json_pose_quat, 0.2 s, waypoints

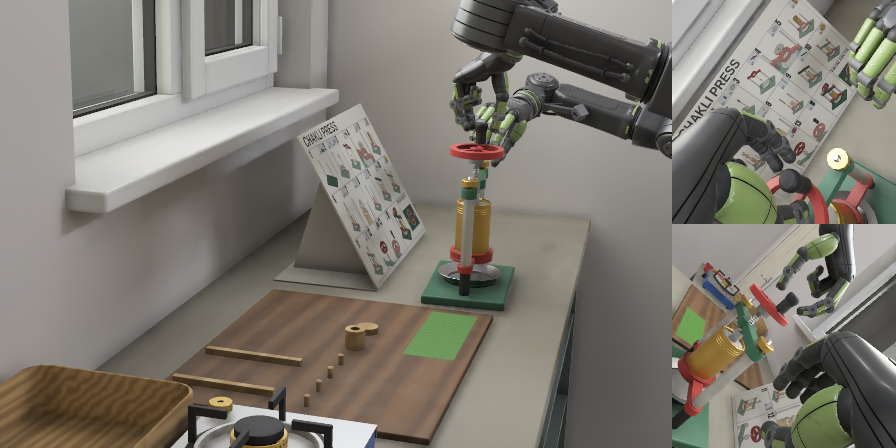R 554 -134 207, 11 59 -80, -15 80 58, 30, tips 15 25 124, 21 69 125, 4 70 125, -12 70 122, -28 72 109. L 501 15 290, -4 -1 -100, -99 10 4, 35, tips 15 -22 124, 24 -71 125, 6 -72 125, -10 -41 60, -22 -40 54. Base. Camera -393 1657 588, 57 -78 -25, -80 -60 2
{"right": {"position": [0.554, -0.134, 0.207], "rotation": [0.077, -0.053, 0.947, 0.309], "gripper": 0.030, "thumb": [0.015, 0.025, 0.124], "index": [0.021, 0.069, 0.125], "middle": [0.004, 0.070, 0.125], "ring": [-0.012, 0.070, 0.122], "little": [-0.028, 0.072, 0.109]}, "left": {"position": [0.501, 0.015, 0.290], "rotation": [0.017, 0.672, -0.741, -0.009], "gripper": 0.035, "thumb": [0.015, -0.022, 0.124], "index": [0.024, -0.071, 0.125], "middle": [0.006, -0.072, 0.125], "ring": [-0.010, -0.041, 0.060], "little": [-0.022, -0.040, 0.054]}, "base": [0.000, 0.000, 0.000]}

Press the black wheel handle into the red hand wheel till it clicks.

{"right": {"index": [0.021, 0.070, 0.125]}, "left": {"position": [0.501, 0.015, 0.295], "gripper": 0.034, "thumb": [0.016, -0.022, 0.124], "index": [0.024, -0.072, 0.125], "middle": [0.006, -0.071, 0.125], "ring": [-0.010, -0.041, 0.064], "little": [-0.022, -0.041, 0.057]}}
